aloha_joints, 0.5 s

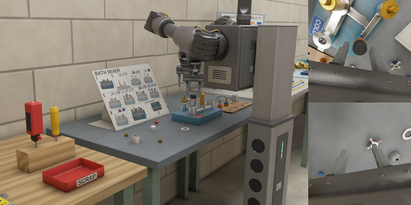R joints 105 26 -123 82 -66 17 17, 599 -273 923, 0 -1 -100, -78 -63 0, 56. L joints 106 -10 -105 115 -67 7 152, 347 -38 932, -1 0 -100, 88 48 -1, 48. Torso joints 728. Base. Camera -792 1430 1304, 68 -70 -22, -71 -70 1
[1.842, -0.166, -1.839, 2.010, -1.173, 0.118, 2.659, 0.44, 1.836, 0.451, -2.149, 1.434, -1.148, 0.292, 0.301, 0.51, 0.728, 0.000, 0.000, 0.000]

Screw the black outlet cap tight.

[1.841, -0.167, -1.839, 2.008, -1.174, 0.118, 2.658, 0.21, 1.836, 0.451, -2.149, 1.434, -1.148, 0.292, 0.301, 0.51, 0.728, 0.000, 0.000, 0.000]
